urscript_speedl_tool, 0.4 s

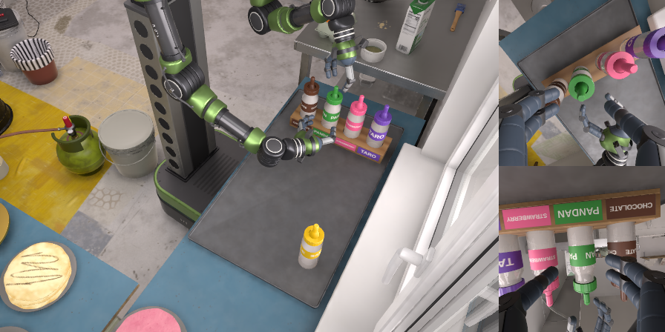R 232 1021 950, 51 20 84, -86 0 52, 63, tips 0 -41 145, 12 39 146, -12 40 147. L 276 891 1023, 0 100 0, 41 0 -91, 60, tips 0 39 145, 12 -38 147, -12 -38 147. Base. Camera 1137, -1 79 61, 100 1 0

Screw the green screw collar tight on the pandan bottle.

speedl(in_tool([-0.001, 0.002, 0.118, 0.02, 0.02, 0.00]), a=5) # right
rq_move(126) # right
set_thumb([0.000, 0.000, 0.000]) # right
set_index([0.000, 0.000, 0.000]) # right
set_middle([0.000, 0.000, 0.000]) # right
speedl(in_tool([0.000, -0.004, 0.097, 0.00, 0.00, -0.15]), a=5) # left
rq_move(138) # left
set_thumb([0.000, -0.004, 0.000]) # left
set_index([0.000, 0.002, 0.000]) # left
set_middle([0.000, 0.002, 0.000]) # left
set_base([0.000, 0.000, 0.000])
